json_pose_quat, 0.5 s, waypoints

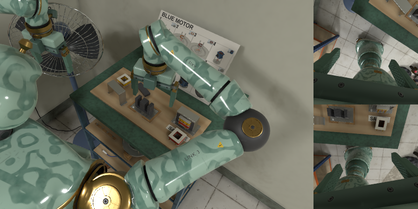R 399 -205 293, 0 0 -100, 0 -100 0, 110. L 386 144 312, 0 0 -100, 0 -100 0, 110. Camera -40 -356 823, 60 19 -77, 36 -93 5
{"right": {"position": [0.399, -0.205, 0.293], "rotation": [0.000, 1.000, 0.000, 0.000], "gripper": 0.110}, "left": {"position": [0.386, 0.144, 0.312], "rotation": [0.000, 1.000, 0.001, 0.000], "gripper": 0.110}}

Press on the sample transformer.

{"right": {"position": [0.390, -0.221, 0.293], "rotation": [0.000, 1.000, -0.020, -0.001]}, "left": {"position": [0.392, 0.129, 0.311], "rotation": [0.000, 1.000, -0.020, 0.000]}}
